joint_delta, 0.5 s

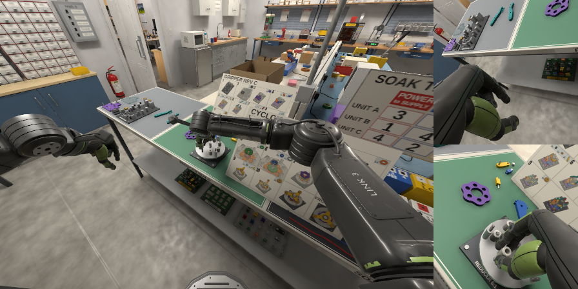R joints 91 4 -96 74 54 -73 92, 594 72 963, 5 15 -99, 98 -20 2, 7, tips 15 36 125, 24 56 125, 6 60 125, -10 43 56, -22 42 51. L joints 92 83 -82 126 67 -75 54, 433 346 1031, 1 0 -100, -99 -13 -1, 12, tips 15 -28 125, 15 -66 126, 6 -44 74, -10 -40 66, -21 -39 59. Torso joints 420. Base. Head 0 41. Camera 107 3 1396, 75 0 -66, 0 -100 0

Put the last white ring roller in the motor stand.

R493500497499493505503493t498507497i499498499m501495498r500500500l500500501 L500500500500500500500499t500500500i500500500m500500499r500500500l500500500 B500500500 E500500
